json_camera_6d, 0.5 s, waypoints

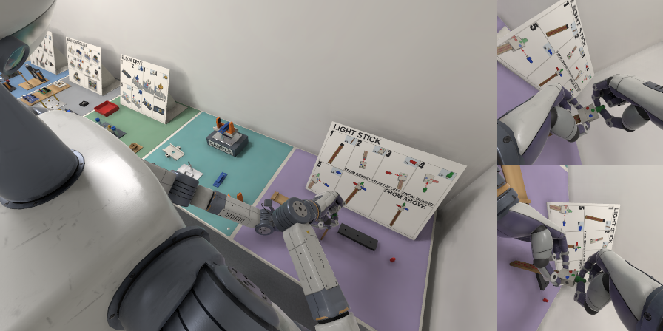R 277 158 688, 77 55 32, 29 -75 59, 0, tips 14 35 106, 19 55 108, 7 45 63, -10 43 56, -22 42 51. L 262 179 721, 74 26 -63, -63 60 -49, 15, tips 15 -25 124, 15 -65 125, 7 -45 63, -10 -43 56, -22 -42 51. Base. Camera 810, -5 -65 -76
{"right": {"position": [0.277, 0.158, 0.688], "rotation": [-0.567, 0.360, 0.740, 0.292, -0.753, 0.590], "gripper": 0.000, "thumb": [0.014, 0.035, 0.106], "index": [0.019, 0.055, 0.108], "middle": [0.007, 0.045, 0.063], "ring": [-0.010, 0.043, 0.056], "little": [-0.022, 0.042, 0.051]}, "left": {"position": [0.262, 0.179, 0.721], "rotation": [-0.254, -0.755, -0.605, -0.628, 0.605, -0.490], "gripper": 0.015, "thumb": [0.015, -0.025, 0.124], "index": [0.015, -0.065, 0.125], "middle": [0.007, -0.045, 0.063], "ring": [-0.010, -0.043, 0.056], "little": [-0.022, -0.042, 0.051]}, "base": [0.000, 0.000, 0.000]}

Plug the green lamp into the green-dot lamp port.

{"right": {"position": [0.277, 0.153, 0.681], "rotation": [-0.567, 0.365, 0.738, 0.293, -0.748, 0.595], "gripper": 0.000, "thumb": [0.017, 0.038, 0.103], "index": [0.020, 0.047, 0.104], "middle": [0.007, 0.046, 0.062], "ring": [-0.010, 0.043, 0.056], "little": [-0.022, 0.042, 0.050]}, "left": {"position": [0.264, 0.178, 0.721], "rotation": [-0.253, -0.755, -0.605, -0.628, 0.604, -0.491], "gripper": 0.000, "thumb": [0.016, -0.032, 0.123], "index": [0.016, -0.058, 0.124], "middle": [0.007, -0.045, 0.063], "ring": [-0.010, -0.043, 0.056], "little": [-0.022, -0.042, 0.050]}, "base": [0.000, 0.000, 0.000]}
